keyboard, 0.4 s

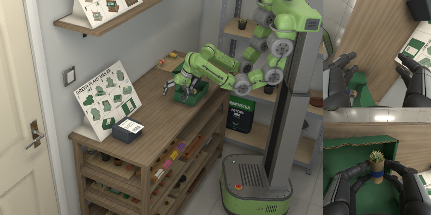R 203 1221 2087, -36 92 -12, -44 -28 -85, 29, tips 18 -23 146, 18 22 146, -18 23 146, -18 -23 146. L 98 1164 1909, -37 92 8, -93 -37 -4, 96, tips 18 56 147, 18 -56 147, -18 -55 147, -18 56 146. Base. Camera 1306, 1 55 84, 100 -2 0

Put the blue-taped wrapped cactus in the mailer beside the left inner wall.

R> a5 f41 w1 x15 L> x1
